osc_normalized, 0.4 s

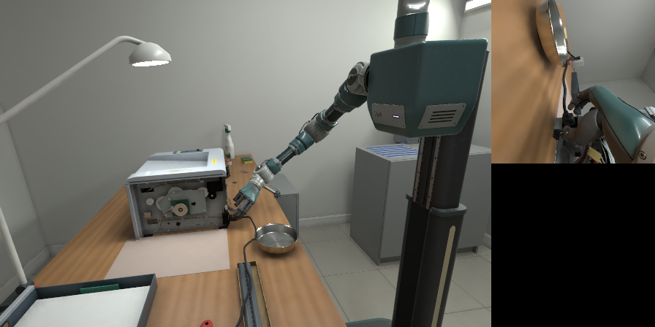R 519 -249 52, 72 16 -67, 6 96 29, 33, tips 15 23 124, 24 71 126, 6 71 126, -10 39 64, -22 39 57. Camera 562 660 530, -9 -95 -28, -99 11 -5

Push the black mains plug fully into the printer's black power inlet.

[-0.355, -0.002, 0.275, 0.000, 0.000, -0.001, 0.33, 0.000, 0.000, 0.000, 0.000, 0.000, 0.000, 0.000, 0.000, 0.000, 0.001, 0.000, 0.010, 0.002, 0.000, 0.007]
